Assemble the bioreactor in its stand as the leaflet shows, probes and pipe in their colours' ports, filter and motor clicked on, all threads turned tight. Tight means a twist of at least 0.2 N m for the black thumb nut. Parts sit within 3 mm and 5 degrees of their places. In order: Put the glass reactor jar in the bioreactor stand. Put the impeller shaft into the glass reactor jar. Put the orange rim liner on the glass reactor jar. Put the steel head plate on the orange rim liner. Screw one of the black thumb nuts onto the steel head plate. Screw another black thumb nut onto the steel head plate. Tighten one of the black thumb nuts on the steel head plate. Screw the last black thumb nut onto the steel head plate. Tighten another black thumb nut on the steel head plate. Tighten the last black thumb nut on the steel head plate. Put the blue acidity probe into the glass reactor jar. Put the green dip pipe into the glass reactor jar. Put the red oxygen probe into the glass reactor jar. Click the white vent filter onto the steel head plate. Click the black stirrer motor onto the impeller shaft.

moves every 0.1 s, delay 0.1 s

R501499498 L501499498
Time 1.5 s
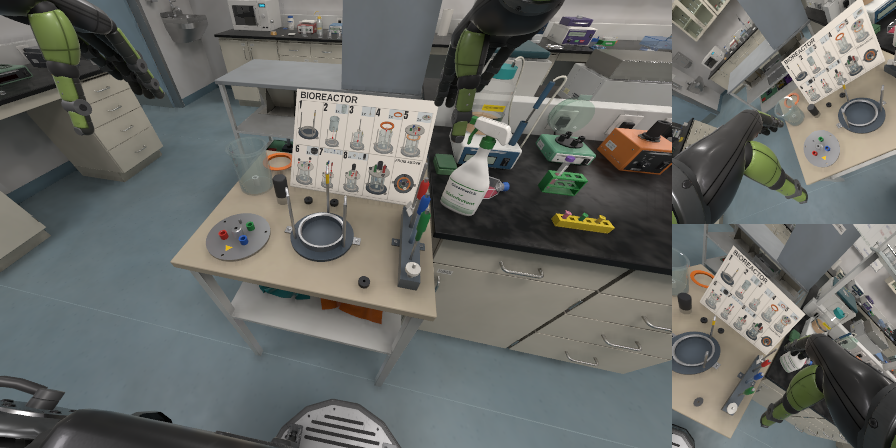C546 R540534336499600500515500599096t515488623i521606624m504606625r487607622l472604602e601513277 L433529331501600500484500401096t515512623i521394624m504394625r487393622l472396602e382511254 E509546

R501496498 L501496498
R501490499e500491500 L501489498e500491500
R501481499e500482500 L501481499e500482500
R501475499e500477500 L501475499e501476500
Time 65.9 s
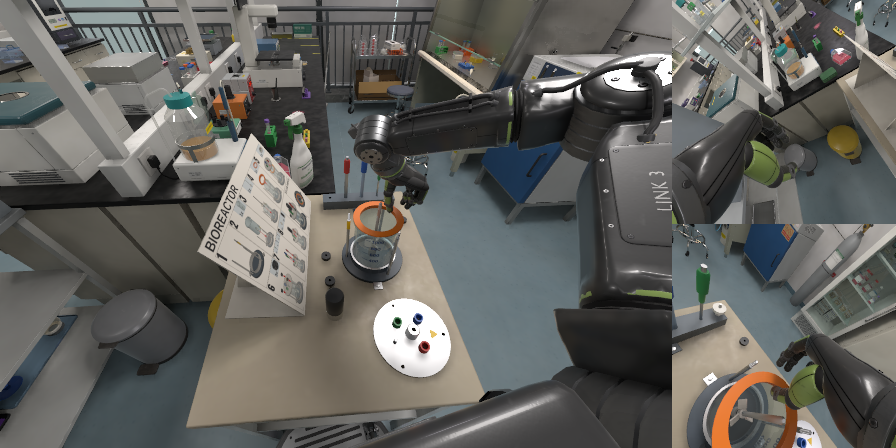C546 R539597364499600497590502543031t514524625i524570626m506570626r490540566l479540559e581525317 L383539301500600500526500403032t515477624i521429625m504430625r488429621l473428609e369547231 E485546

R502480499
hold
hold
hold
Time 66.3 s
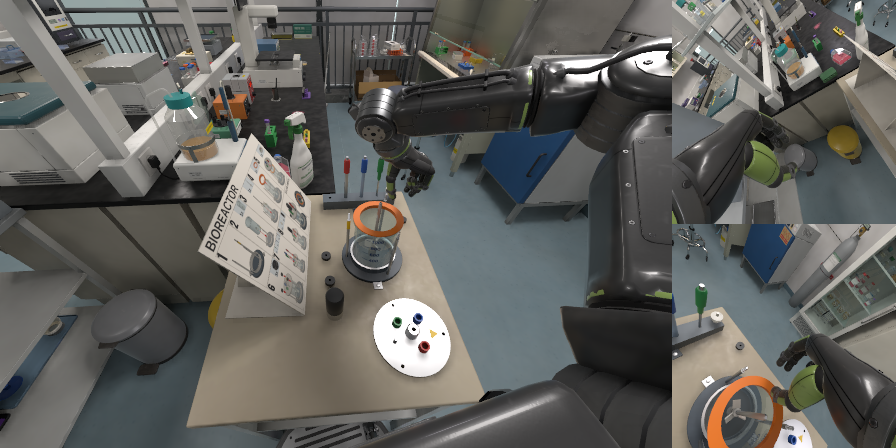C546 R540591364499600497590502543032t514523624i524570626m506570626r490540566l479539560e582523316 L382539301500600500526500403032t515477624i521429625m504430625r488429621l473428609e369547232 E485546

hold
R501486499500497500500
R501475498500493500500e504488493
R501477493500488500500e510488490
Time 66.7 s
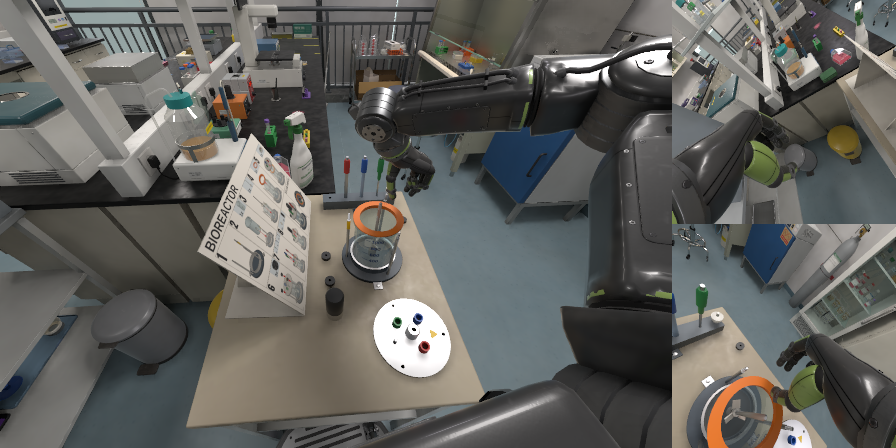C546 R540587364499600497589502546032t514523624i524570626m506570626r490540566l479539560e583520314 L383539301500600500526500403032t515477624i521429625m504430625r488429621l473428609e369547231 E485546

R502487488500483500500e515494490
R503495484500481500500e519498489
R503498482500481500500
R503499480500481501500
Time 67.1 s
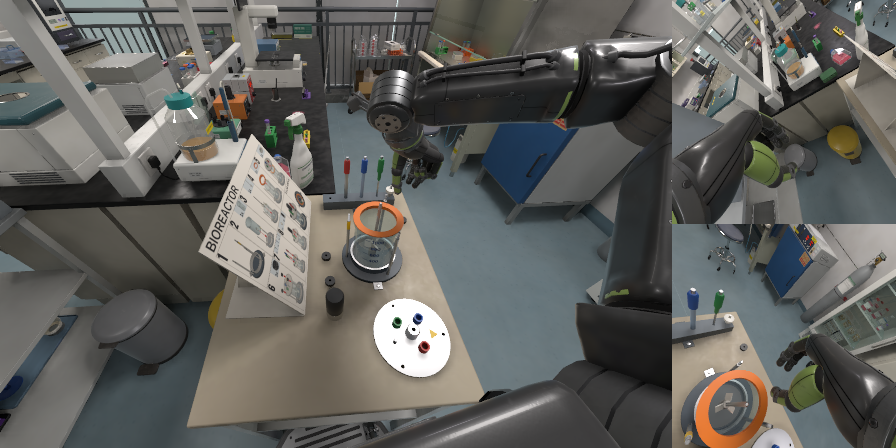C546 R540583358500600497575502566032t514523624i524570626m506570626r490540566l479539560e591519309 L383539301500600500526500403032t515477624i521429625m504430625r488429621l473428609e369547231 E485546

R502499480500481501500
R502499479500482500500
R502499479500482500500
R502499479500481501500
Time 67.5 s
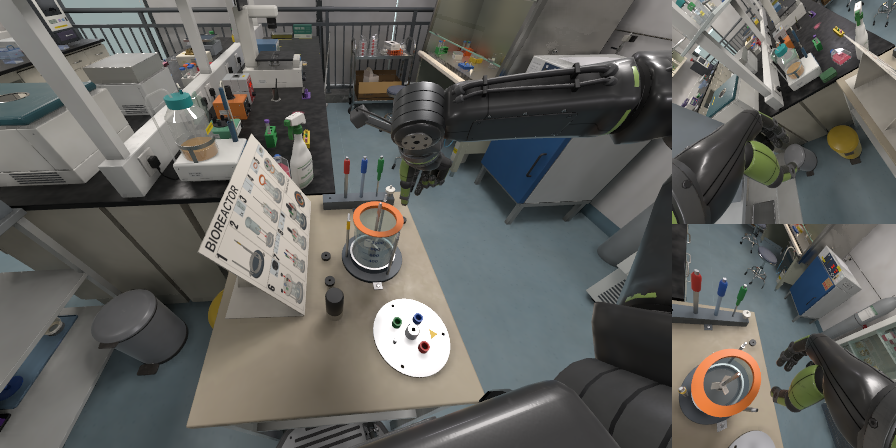C546 R541582350501600497554502584032t514523624i524570626m506570626r490540566l479539560e600521304 L382539301500600500526500403032t515477624i521429625m504430625r488429621l473428609e369547232 E485546

R503500480500481500500e520507485
R503501480500481500500e520508484
R502503481500481501500e520511484
R502506483500482501500e520516486
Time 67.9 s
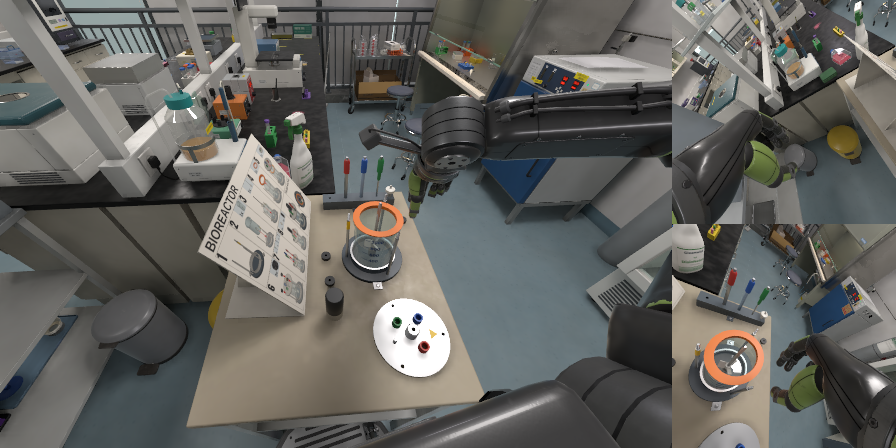C546 R541583342501600498527502596032t514523624i524570626m506570626r490540566l479539560e609525297 L382539301500600500526500403032t515477624i521429625m504430625r488429621l473428609e369547232 E485546

R502508484500482500500e519518487
R502512485500481500500e518519486
R501514486500481501500
R501515487500481501500
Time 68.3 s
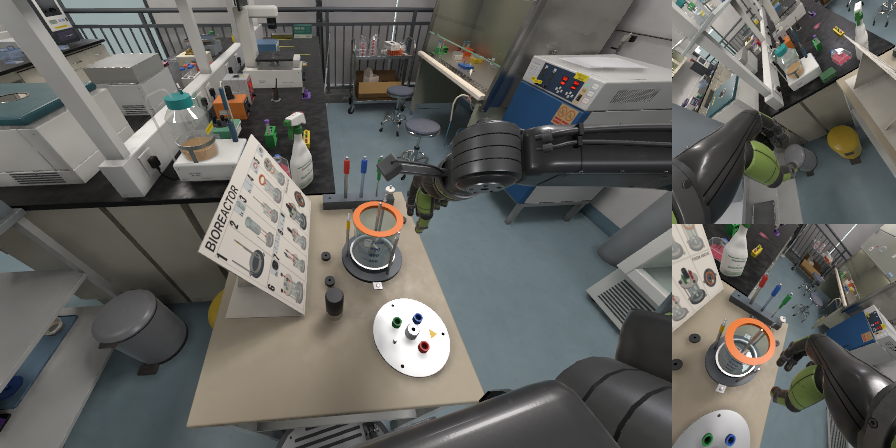C546 R542588335502600499499501600032t514523624i524570626m506570626r490540566l479539560e617534291 L382540301500600500526500403032t515477624i521429625m504430625r488429621l473428609e369547232 E485546

R502515487500481500500e515528485
R502515487500482500500
R502515487500482501500
R501515487500481501500
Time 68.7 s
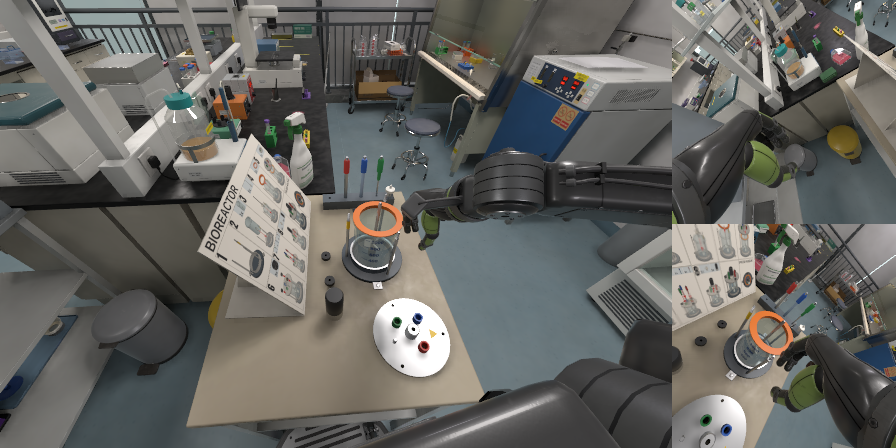C546 R542594330502600499472501596032t514523624i524570626m506570626r490540566l479539560e624544284 L382539301500600500526500403032t515477624i521429625m504430625r488429621l473428609e369547232 E485546

R501515487500481500500
R501515487499481500500
R501515487499481501500
R501514487500481501500
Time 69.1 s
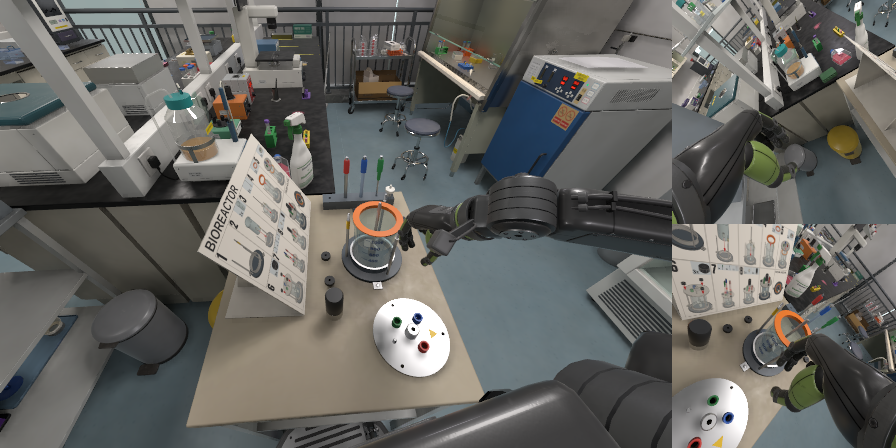C546 R542601325502600499446502584032t514523624i524570626m506570626r490540566l479539560e628552276 L382539302500600500526500403032t515477624i521429625m504430625r488429621l473428609e369547232 E485546

R501514486500481501500
R502515486500481500500
R502515487500481500500
R501515487500481501500
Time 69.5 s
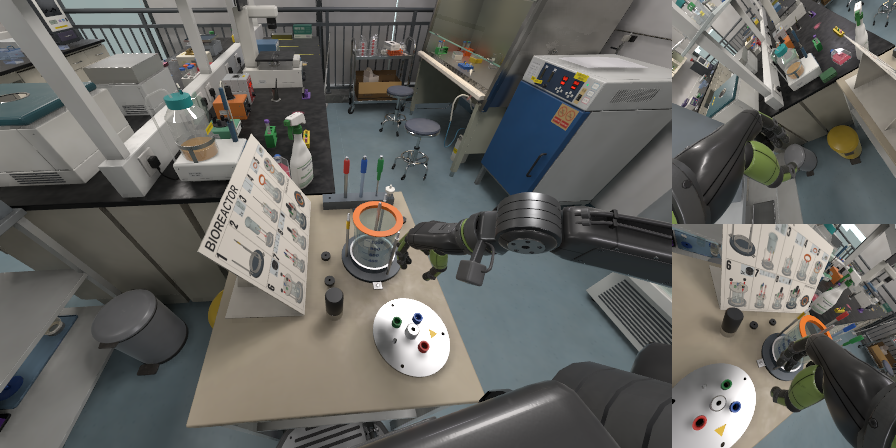C546 R543608320501600500424501565032t514523624i524570626m506570626r490540566l479539560e630556270 L382539302500600500526500403032t515477624i521429625m504430625r488429621l473428609e369547232 E485546

R501515487500481501500
R501515487500481500500
R501515487500481500500
R502515488500481501500
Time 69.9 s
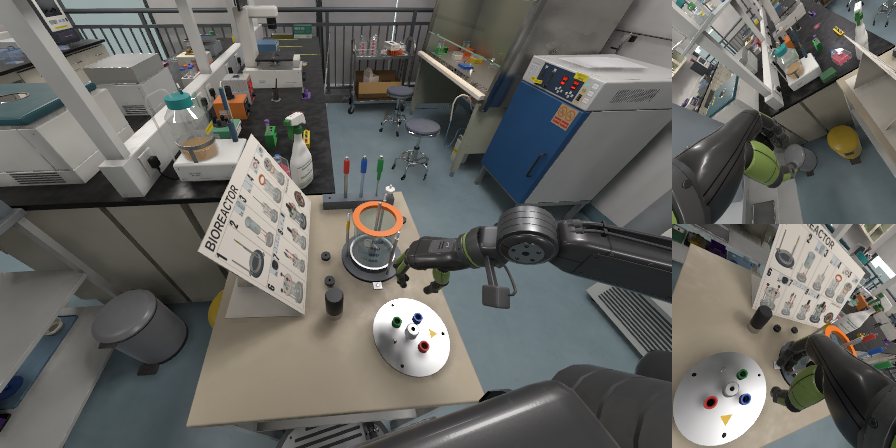C546 R543615314501600500409501542032t514523624i524570626m506570626r490540566l479539560e630557268 L382539302500600500526500403032t515477624i521429625m504430625r488429621l473428609e369547232 E485546

R502514487500481501500
R501514487500481500500
R501515487500480500500
R501515487500481500500
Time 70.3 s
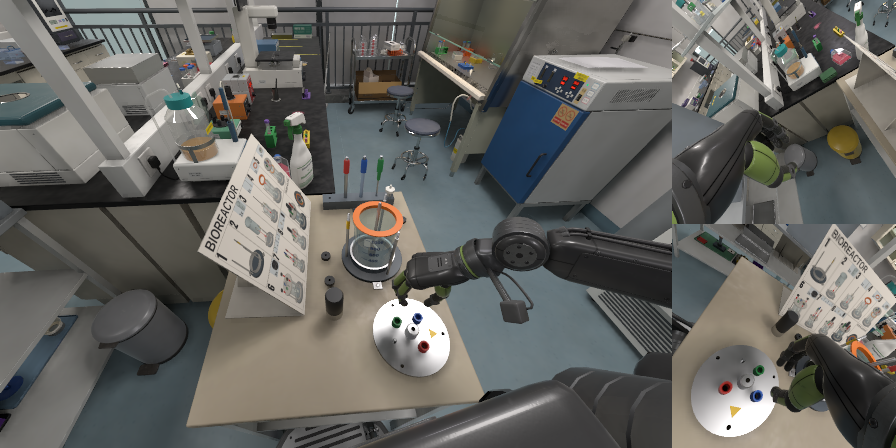C546 R544622309500600500401500514032t514523624i524570626m506570626r490540566l479539560e630557269 L382539302500600500526500403032t515477624i521429625m504430625r488429621l473428609e369547232 E485546

R501514487500481500500
R502514488499482501500
R501513489499483501500
R501510491500487500500
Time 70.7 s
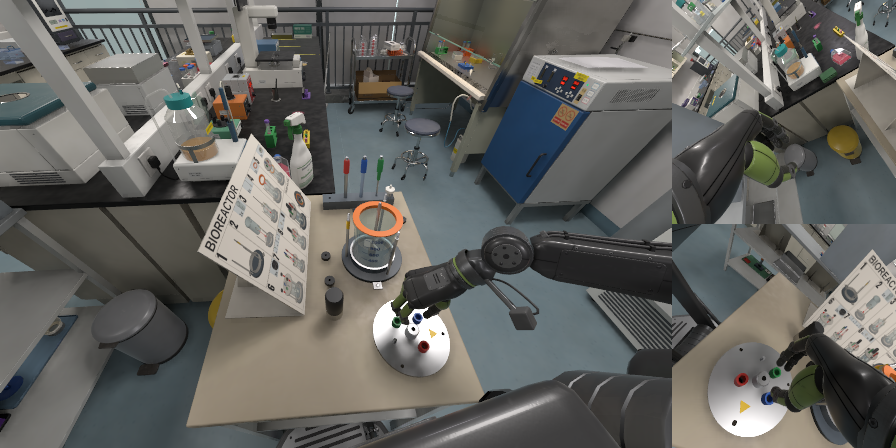C546 R544628304500600500401500487032t514523624i524570626m506570626r490540566l479539560e628555275 L382539302500600500526500403032t515477624i521429625m504430625r488429621l473428609e369547232 E485546

R501506494500491500500
R501502496
hold
hold
